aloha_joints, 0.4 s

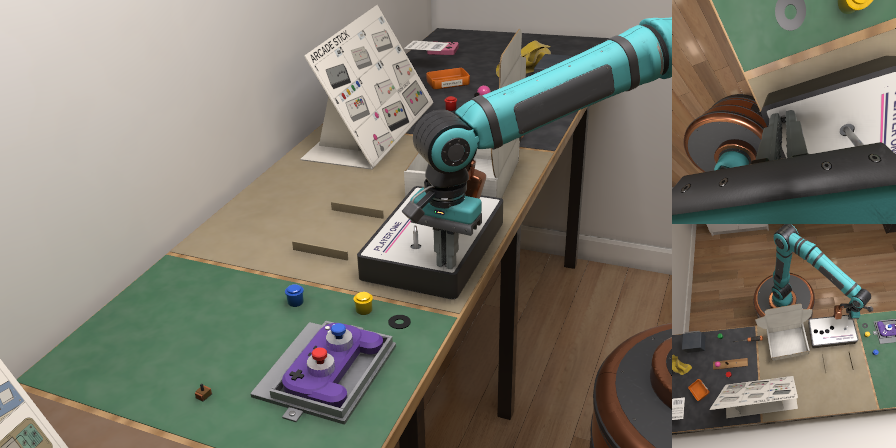R joints -59 2 101 0 76 137, 380 526 920, 0 0 -100, 98 20 0, 8. Base. Camera -332 1479 1680, 62 -61 -49, -73 -68 -8
[-1.028, 0.041, 1.769, -0.005, 1.328, 2.399, 0.07, 0.000, 0.000, 0.000]

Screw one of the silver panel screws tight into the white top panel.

[-1.026, 0.042, 1.767, 0.003, 1.332, 2.870, 0.00, 0.000, 0.000, 0.000]
